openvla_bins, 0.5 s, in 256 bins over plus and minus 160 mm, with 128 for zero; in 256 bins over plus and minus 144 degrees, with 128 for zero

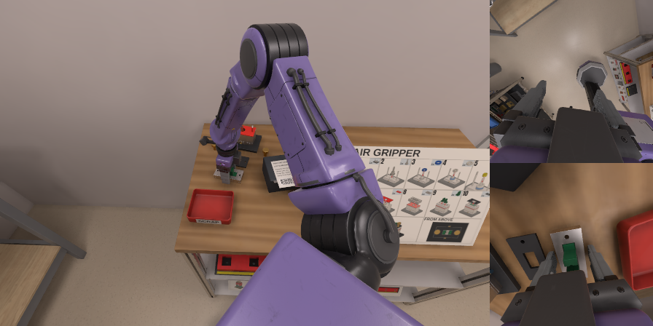R -60 39 826, 0 65 76, -26 73 -63, 62. L -544 242 6, 0 65 76, 64 -58 50, 94. Base. Head -50 49. Camera 670, 0 -65 -76

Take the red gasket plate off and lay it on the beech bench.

140 62 121 128 128 128 184 128 128 128 128 128 128 255 128 128 128 128 128
